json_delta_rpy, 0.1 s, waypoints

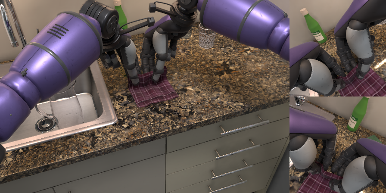R 957 17 44, -34 25 -91, 94 19 -29, 23, tips 26 57 217, 41 106 219, 11 106 219, -18 71 116, -37 68 104. L 952 89 46, -14 -22 -97, -99 5 13, 0, tips 26 -68 218, 42 -91 220, 11 -94 219, -17 -75 98, -39 -73 89. Camera 113 202 713, 73 -13 -67, -21 -98 -4

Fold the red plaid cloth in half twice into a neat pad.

{"right": {"position": {"x": 0.8, "y": -0.4, "z": 0.8}, "rotation": {"roll": 0.1, "pitch": 0.0, "yaw": 0.0}, "grip": 0.07, "thumb": {"thumb_x": 0.1, "thumb_y": 5.6, "thumb_z": 0.0}, "index": {"index_x": 0.0, "index_y": -5.7, "index_z": 0.0}, "middle": {"middle_x": 0.0, "middle_y": -7.1, "middle_z": 0.0}, "ring": {"ring_x": -0.2, "ring_y": 0.0, "ring_z": -0.7}, "little": {"little_x": 0.6, "little_y": 0.1, "little_z": 0.1}}, "left": {"position": {"x": 0.5, "y": -0.1, "z": 0.0}, "thumb": {"thumb_x": 2.5, "thumb_y": -19.6, "thumb_z": -6.3}, "index": {"index_x": -3.0, "index_y": 10.3, "index_z": -3.6}, "middle": {"middle_x": -0.2, "middle_y": 7.8, "middle_z": -3.0}, "ring": {"ring_x": -0.2, "ring_y": -0.5, "ring_z": -0.6}, "little": {"little_x": 1.4, "little_y": 1.0, "little_z": 1.5}}}
